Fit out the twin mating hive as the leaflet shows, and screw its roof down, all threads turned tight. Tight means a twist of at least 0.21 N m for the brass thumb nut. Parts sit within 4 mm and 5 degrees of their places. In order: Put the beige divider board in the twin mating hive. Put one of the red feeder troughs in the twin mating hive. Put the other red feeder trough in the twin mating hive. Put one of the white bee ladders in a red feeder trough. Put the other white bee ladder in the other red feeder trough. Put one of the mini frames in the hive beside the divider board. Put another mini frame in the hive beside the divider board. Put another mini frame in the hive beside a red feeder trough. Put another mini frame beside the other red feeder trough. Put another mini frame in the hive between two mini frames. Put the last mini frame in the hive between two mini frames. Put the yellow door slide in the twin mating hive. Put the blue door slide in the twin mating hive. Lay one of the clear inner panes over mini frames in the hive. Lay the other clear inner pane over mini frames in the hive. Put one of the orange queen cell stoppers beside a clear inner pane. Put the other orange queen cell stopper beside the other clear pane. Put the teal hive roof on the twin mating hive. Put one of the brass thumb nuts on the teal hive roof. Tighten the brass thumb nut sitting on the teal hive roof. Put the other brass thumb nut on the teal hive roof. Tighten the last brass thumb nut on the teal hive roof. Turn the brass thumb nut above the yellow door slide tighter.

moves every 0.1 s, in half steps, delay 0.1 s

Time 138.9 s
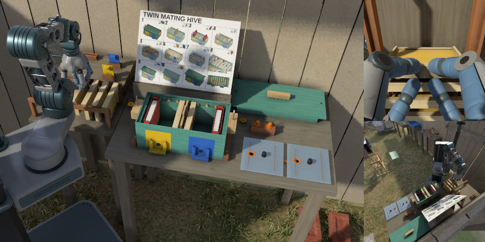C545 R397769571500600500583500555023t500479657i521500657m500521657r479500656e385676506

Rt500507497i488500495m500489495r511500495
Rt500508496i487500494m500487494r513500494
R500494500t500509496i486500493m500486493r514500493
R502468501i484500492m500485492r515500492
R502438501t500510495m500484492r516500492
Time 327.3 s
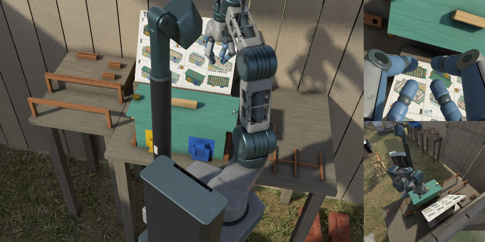C545 R537717550500600500422500563032t500475657i525500658m500525658r475500657e555676484

R593490511500462500500
R592490510500462500500
R588496512501462498500
R583504511501464498500
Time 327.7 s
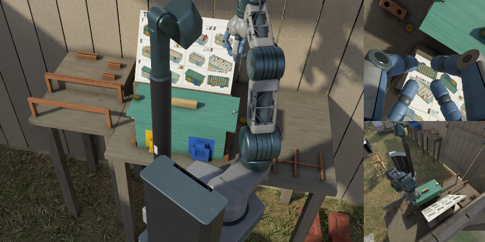C545 R556715552499600500408500539032t500475657i525500658m500525658r475500657e562677485

R570526509500472500500
R550552507500478500500
R528576503
R510590500501496498500
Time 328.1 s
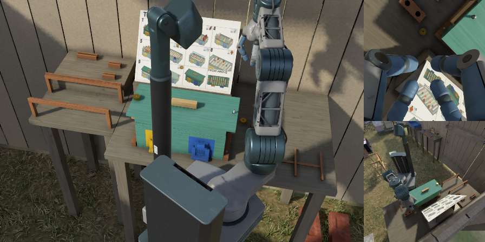C545 R570723554499600500402499520032t500475657i525500658m500525658r475500657e568678485

R500602500
R497608500
R500610500
R501610498
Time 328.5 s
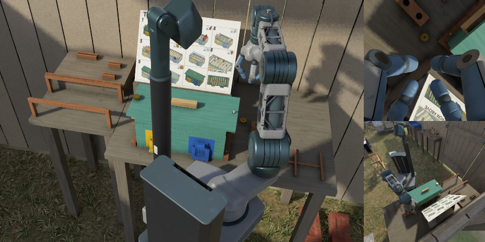C545 R570745554500600500402500519032t500475657i525500658m500525658r474500657e571678482

R500610500e511516513
R500612500
R501612498
R500606500
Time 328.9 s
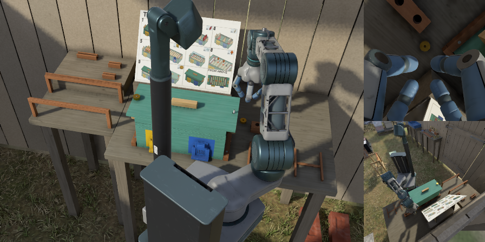C545 R571769554500600500402500519032t500475657i525500658m500525658r474500657e572681485

R500592500
R500572500
R500540500
R500514500
